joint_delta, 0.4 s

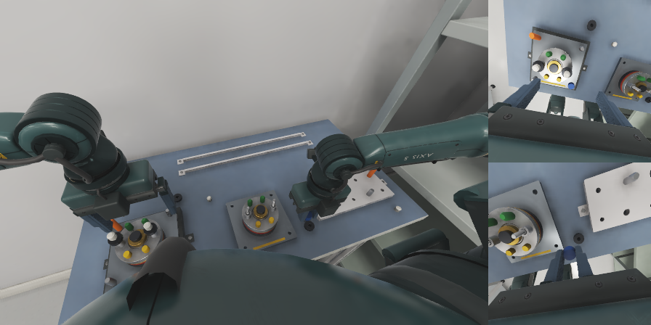R joints 87 72 -110 142 -109 78 -104, 269 -248 88, 0 -1 -100, -6 -100 1, 22. L joints 92 39 -89 128 -87 91 -92, 329 109 190, 0 0 -100, -1 -100 0, 107. Torso joints 464. Base. Camera 104 -25 531, 64 -21 -74, -32 -95 0

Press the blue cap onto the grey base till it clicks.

R437395478479422473577478 L500501500500500500500500 B500500500
